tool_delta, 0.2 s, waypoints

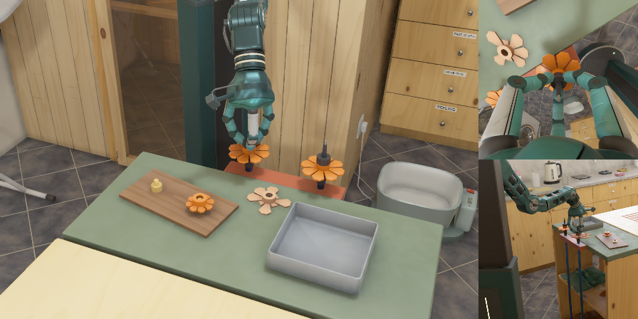R 26 620 969, 0 100 0, -11 0 99, 19, tips 0 -17 151, 16 9 152, -16 9 152. Base. Camera 1576, 0 57 82, 100 -1 0

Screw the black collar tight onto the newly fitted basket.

R500500498500500503481t500509494i486492491m514493491 B500500500
